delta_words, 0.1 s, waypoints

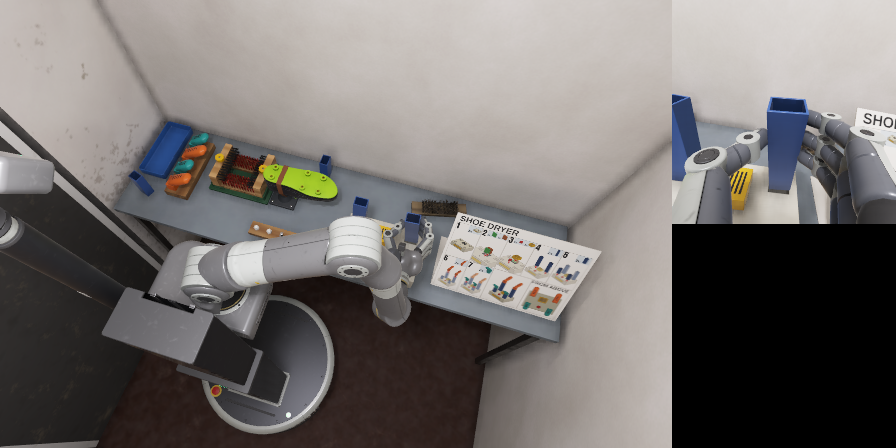R 226 1141 549, 30 16 94, 95 -13 -28, 38, tips 0 -30 175, 30 32 178, 0 31 178, -30 30 178. Base. Camera 1368, -1 90 44, 100 1 0

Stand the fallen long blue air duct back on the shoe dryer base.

R down 6 near 1 tipnear 1 close 15t500524491i500484496m500486496r500487496 B500500499
